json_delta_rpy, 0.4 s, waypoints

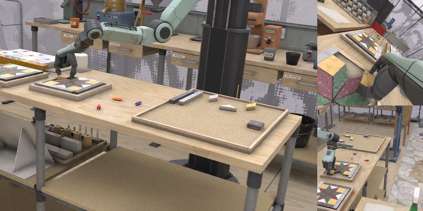R 720 -285 43, 1 -4 -100, 29 -96 4, 29, tips 19 23 148, 20 88 150, 8 54 76, -13 52 67. Base. Camera 1836 1290 535, -71 -63 -31, -68 73 8

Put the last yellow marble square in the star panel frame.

{"arm": {"position": {"x": -0.3, "y": 0.0, "z": 0.6}, "rotation": {"roll": 0.0, "pitch": 0.1, "yaw": 0.5}, "grip": 0.28, "thumb": {"thumb_x": 0.0, "thumb_y": -3.0, "thumb_z": 0.1}, "index": {"index_x": -0.3, "index_y": 3.4, "index_z": 0.0}, "middle": {"middle_x": 0.0, "middle_y": -0.4, "middle_z": 0.2}, "ring": {"ring_x": 0.0, "ring_y": 0.0, "ring_z": -0.1}}}
